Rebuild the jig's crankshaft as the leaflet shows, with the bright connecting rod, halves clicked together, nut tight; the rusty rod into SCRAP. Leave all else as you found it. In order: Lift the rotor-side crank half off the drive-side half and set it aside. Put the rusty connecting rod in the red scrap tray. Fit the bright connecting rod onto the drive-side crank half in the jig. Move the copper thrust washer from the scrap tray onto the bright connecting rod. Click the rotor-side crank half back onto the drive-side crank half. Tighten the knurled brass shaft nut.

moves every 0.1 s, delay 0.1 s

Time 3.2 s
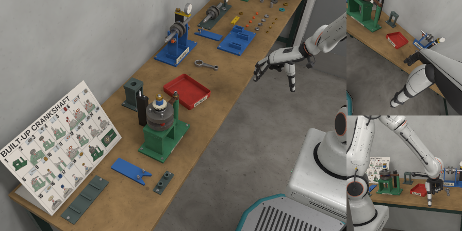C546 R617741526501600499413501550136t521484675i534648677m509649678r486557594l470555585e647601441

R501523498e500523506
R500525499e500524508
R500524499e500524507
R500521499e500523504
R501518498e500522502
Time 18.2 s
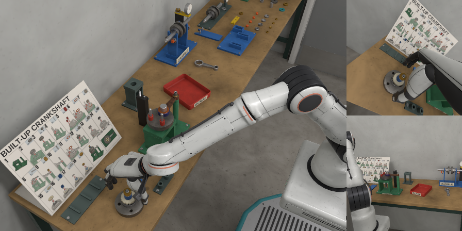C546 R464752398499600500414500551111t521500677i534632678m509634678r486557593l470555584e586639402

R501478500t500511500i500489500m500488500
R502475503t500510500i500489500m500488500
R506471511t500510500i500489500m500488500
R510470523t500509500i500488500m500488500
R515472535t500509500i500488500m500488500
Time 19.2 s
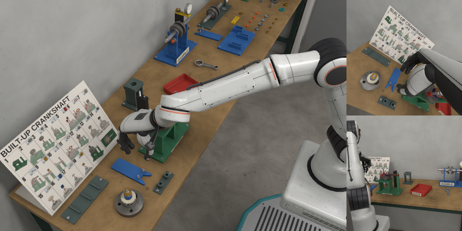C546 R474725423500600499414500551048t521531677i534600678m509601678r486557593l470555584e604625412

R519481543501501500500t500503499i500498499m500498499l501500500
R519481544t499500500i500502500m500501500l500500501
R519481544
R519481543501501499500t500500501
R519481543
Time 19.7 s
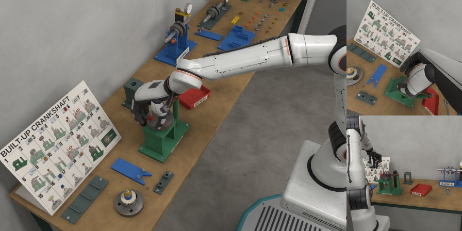C546 R485714448499600499415500552041t521535676i533597678m509598677r486557594l470555585e615620418

R519481544
R519482544500501500500
R519484544
R518492542501501500500
R516504538
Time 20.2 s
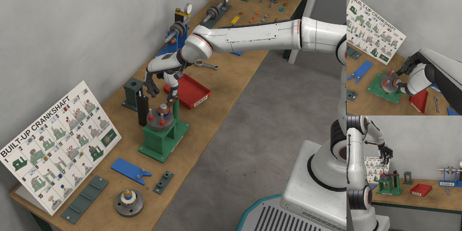C546 R495705472500600499415500553041t521535677i533598678m509598677r486557594l470555585e622618423

R512519528
R508532518
R504533508
R502526502
R501520499501501500500
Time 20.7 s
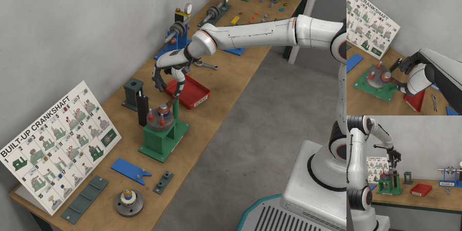C546 R501715486500600499416500554041t521535677i533598678m509598677r486557594l470555585e620620427

R501523499
R500524498
R500522498
R501515498
R501508498
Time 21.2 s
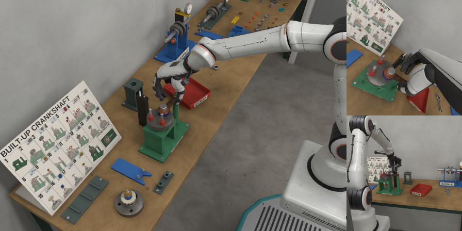C546 R501727487500600500416500554041t521535677i533598678m509598677r486557594l470555585e617621428

hold
hold
R501501499t500504500i500498501m500498501
R501502498t500506500i500496501m500496501
R501502498i500495500m500495500
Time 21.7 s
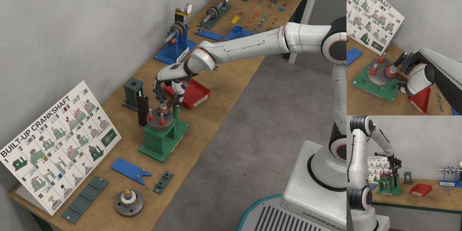C546 R501730487500600500416500554039t521537677i533597678m509597678r486557594l470555585e616621429

Rt500505500i500493500m500494500
Rt500505500i500493500m500494500
Ri500494500m500495500
Rt500505500i500493500m500494500
Rt500505500i500493500m500494500
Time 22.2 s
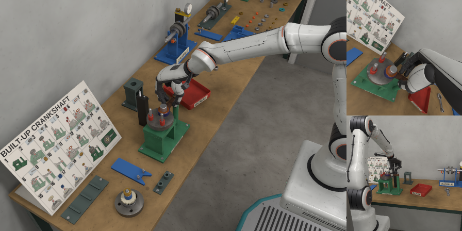C546 R501730487500600500416500554022t522545677i533587678m509588678r486557594l470555585e616621429

Rt500505500i500493500m500495500
Rt500500499i500498499m500494499
Rm500498499
Rt501515496i499490497m500494498r500500498l501500498
Rt502529491i497485495m499490495r500500496l501500496
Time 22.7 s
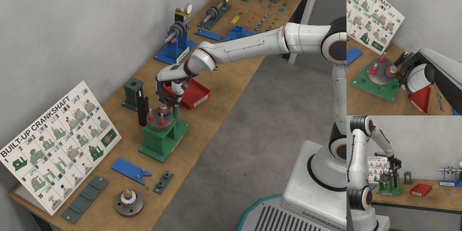C546 R501730487500600500416500554017t522545677i534583678m509582678r486557594l470555585e616621429

Rt504539486i496480493m499485493r500500496
Rt504537486r500500496l501501496
Rm499485492r500500496l501501496
Rr500500496
Rr500501496l500501497
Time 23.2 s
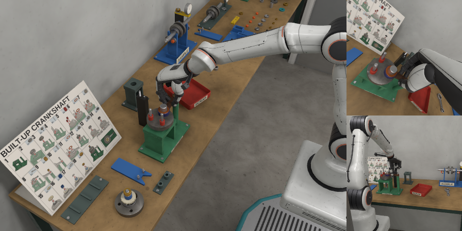C546 R501730487500600500416500554013t521548677i534582679m509582678r486557588l470556579e616621429

Rr499501496l500501497
R500498499
R500493499r499501496l500501497
R501487498
R501483498
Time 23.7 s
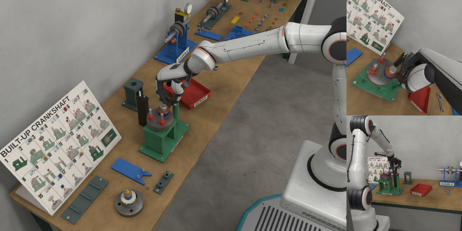C546 R501729487500600500416500554013t521548677i534582679m509582677r486558582l469558575e616621429

R500481498r500502498l500501498
R500481498
R500481498
R500482498r499502499
R501481499
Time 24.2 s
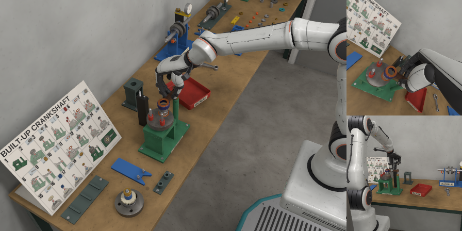C546 R501719487500600500416500554013t521548677i534582679m509582677r486560580l469559572e619620427

R501472501500501500500
R502463503500503500500
R505465507500507500500
R507475512500511500500
R508490518500514500500
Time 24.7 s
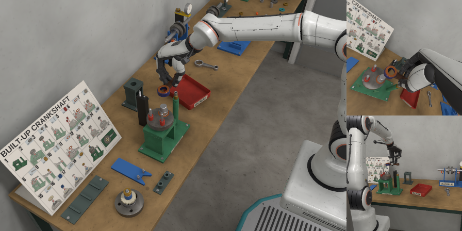C546 R502704489500600500420500561013t521548677i534582679m509582677r485561579l469559572e623618425

R509502521500516499500
R510515523500518499500
R510520523501518500500
R511524522501518500500
R511524522501518500500
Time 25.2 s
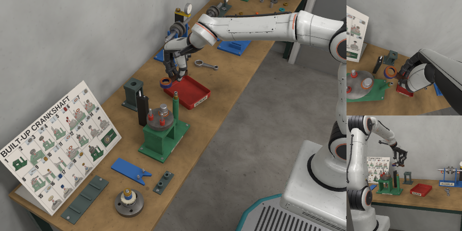C546 R507709502500600500443500582013t521548677i534582679m509582677r485561579l469559572e620620427

R510525523501518499500
R510525524501518499500
R510525523501518500500
R511525522501518500500
R511525522501518500500
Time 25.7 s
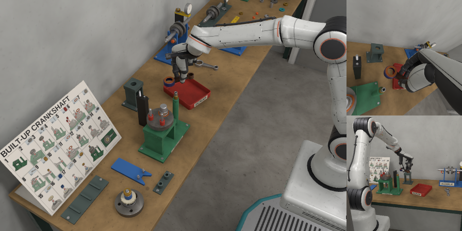C546 R513722515500600500474500596013t521548677i534582679m509582677r485561579l469559572e613623433

R511525523501518500500
R511525524500518500500
R510525523500517499500
R510524523501517499500
R510524522501518500500
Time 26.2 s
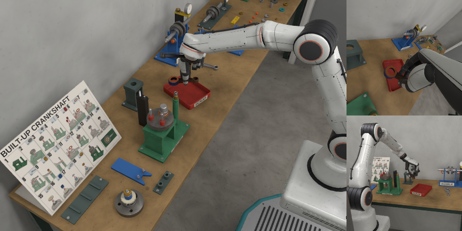C546 R518736528500600499506501600013t521548677i534582679m509582677r485561579l469559572e604630441

R511524522501518500500
R510525521501517500500
R508530518501514500500
R506534513500510500500
R504530506500505500500
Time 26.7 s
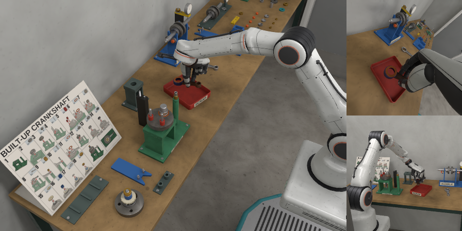C546 R524751540500600500536500593013t521548677i534582679m509582677r485561579l469559572e594641450

R502521502501502500500
R501509499
hold
hold
R500499499
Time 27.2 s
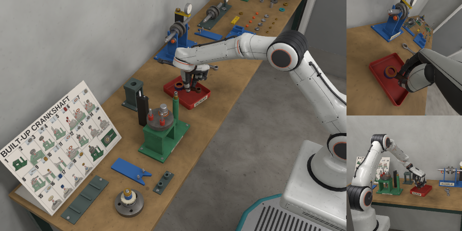C546 R524759541500600500539500592013t521548677i534582679m509582677r485561579l469559572e591646453

R500500499
R501505498501500502500
R502511498501500503500
R503517498501500503500
R502520498501500503500t505536486i496480492m499486494
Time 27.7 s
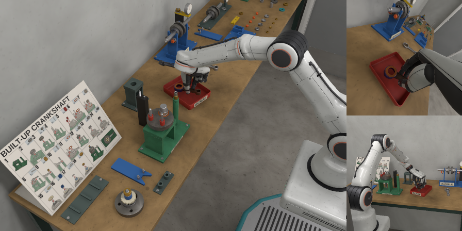C546 R524762541497600501539500592013t521548677i534582679m509582677r485561579l469559572e591646453

R501517498
R501512498
R500508499
R501507499
R501504499
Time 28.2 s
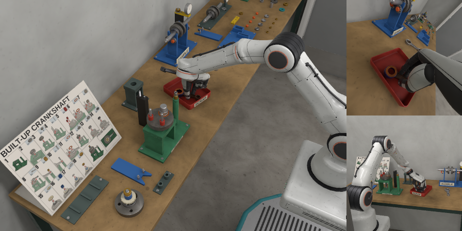C546 R524771541495600501539501592013t521548677i533583679m509582678r485561579l469559572e590649455

Rt504527490i498484494m499489495
Rt501510497i500495498m500496498
R501501498t500499500i500501500m500501500
R501500498i499502500m500502500
Rt500499500i499502500m500502500
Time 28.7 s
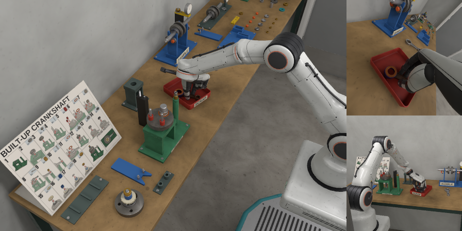C546 R524771541495600502539500592016t521546677i533583679m509582678r485561579l469559572e589649455

Rt500499500i500503500m500503500
Rt500495500i500507500m500506500r500499502l500499502
Rt500489499i500513499m500513500
Rt500486499i500516499m500513500r500497508l501497507
Ri501511499m501510500r500498506l501499504
R500499499t500499500i501502500m501506501r501496506l501498508
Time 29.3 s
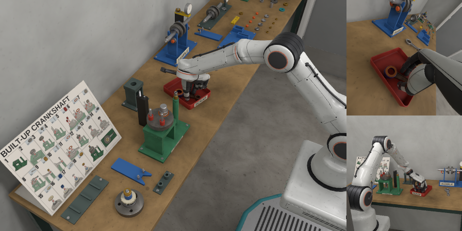C546 R524771541495600501539501592038t521536676i533596678m508594677r485559583l468558575e590649455

Ri501497500r501498505l501499506
Rt500504501
R501498498r500500503
R501492498t500501500r499501502l501500501
R501484499m500499501r499501502
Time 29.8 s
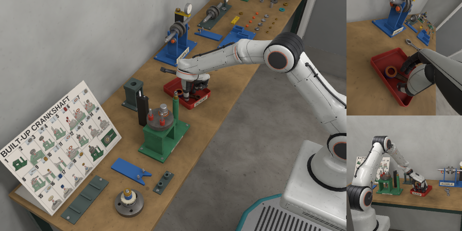C546 R524771541495600501539500592042t521535677i534598678m509600678r486556591l469556584e590649455

R500476499m500498500r500501502
R500473499m500497500
R501476499
R502480501t500496500i500503500m500503499
R505479508t500491500i500508501m500509500
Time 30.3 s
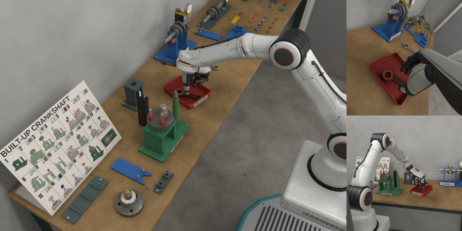C546 R524759541495600502539500592041t521536677i534598678m509597678r486557593l470556584e593644452

R508476517500501499500
R514482529i500505500
R518493538500501499500
R521500544500502499500
R521499545500502499500
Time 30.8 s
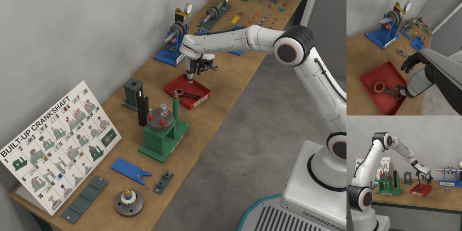C546 R530751553497600501540500592058t521527677i534605678m509606678r486557593l470556584e596644457

R522499545
R521500545501502500500
R522500546501502499500
R521500545501502499500
R521501544
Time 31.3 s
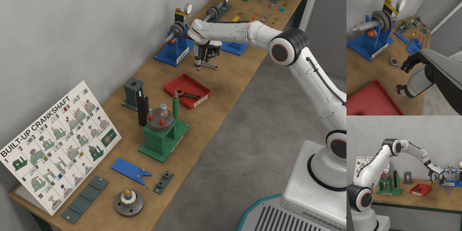C546 R542751579499600500543501590058t521527677i534606678m509606678r486557593l470556584e598655470

R520504542501501500500
R516512534501501500500
R512519525501501499500
R507522513
R503518503
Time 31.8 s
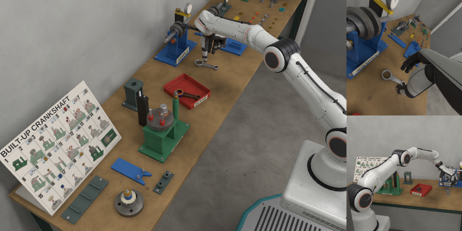C546 R551756600500600499545501589058t521527677i534606678m509606678r486557593l470556584e599673482

R501510499
hold
hold
hold
hold
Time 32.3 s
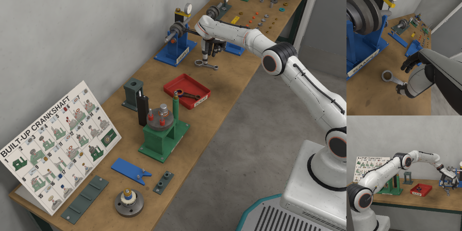C546 R552761601500600500545500589058t521527677i534606678m509606678r486557593l470556584e599676483

hold
R501499497
hold
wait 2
R502506496t500506500i500496500m500494500
R502514495500501501500
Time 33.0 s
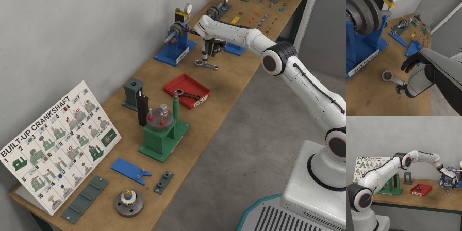C546 R552761601500600500545500589058t521527677i534606678m509606678r486557593l470556584e599676483

R502520496t500506500i500496500m500494500
R502520497t500501500i499500500m500499500
R502516497t501507499i499497500m499496499r500500499l500500499
R501509498t500501500i500498500m500499500r499500500l500500501
R501503498t500504499i500498500m500497499l500500499
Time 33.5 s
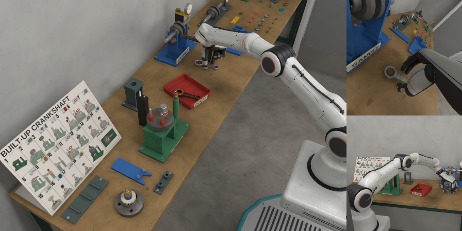C546 R552771600499600500546500589043t522535676i533601678m509599678r486557593l470556584e598678484

Rt499498500m500501500r500500501l500500501
Ri500499500
hold
Rt500501500i500498500m500498500
R501501498t500503500i500496500m500496500
R501502498m500496500
R501502497t500503500i500496500m500496500
